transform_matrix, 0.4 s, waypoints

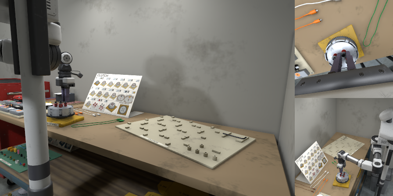R 556 245 126, 0 -1 -100, -17 -98 1, 15. Base. Camera -174 -592 299, 90 42 -14, 43 -90 4
matrix: 0.985 -0.174 -0.001 0.556 -0.174 -0.985 -0.005 0.245 0.000 0.005 -1.000 0.126; gripper: 0.015
base: 0.000 0.000 0.000

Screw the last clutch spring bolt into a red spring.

matrix: 0.802 0.597 -0.005 0.555 0.597 -0.803 -0.007 0.245 -0.008 0.003 -1.000 0.126
